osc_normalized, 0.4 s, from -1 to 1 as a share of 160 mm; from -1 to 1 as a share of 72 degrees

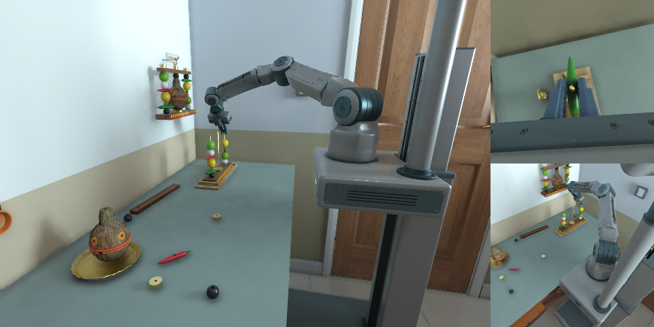R 618 -447 212, -7 -57 -82, -99 13 0, 15. Base. Camera 229 862 434, 20 -94 -28, -98 -21 1

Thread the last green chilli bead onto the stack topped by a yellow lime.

[-0.002, 0.000, -0.127, 0.001, 0.000, -0.077, 0.85, 0.000, 0.000, 0.000]
